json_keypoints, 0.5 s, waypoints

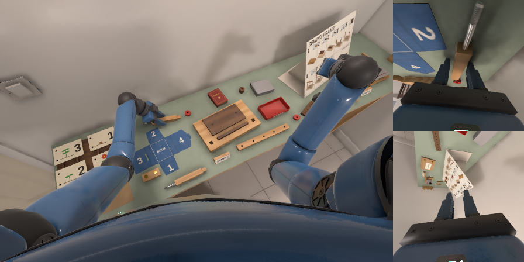R 503 -511 369, 63 -44 -64, 57 82 0, 26. L 593 110 20, 5 -51 -86, 100 9 0, 40. Base. Camera 93 -8 828, 46 -5 -89, -12 -99 0
{"right": {"points": [427.3, -458.2, 446.0, 489.5, -529.6, 368.8, 515.6, -492.1, 368.6]}, "left": {"points": [586.9, 170.8, 123.0, 622.5, 112.3, 20.1, 563.2, 106.8, 19.9]}, "base": [0.0, 0.0, 0.000]}

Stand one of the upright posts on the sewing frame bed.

{"right": {"points": [427.4, -458.2, 446.0, 489.6, -529.6, 368.8, 515.7, -492.1, 368.6]}, "left": {"points": [587.1, 170.7, 123.2, 609.3, 111.0, 20.2, 576.8, 108.0, 20.1]}, "base": [0.0, 0.1, 0.000]}
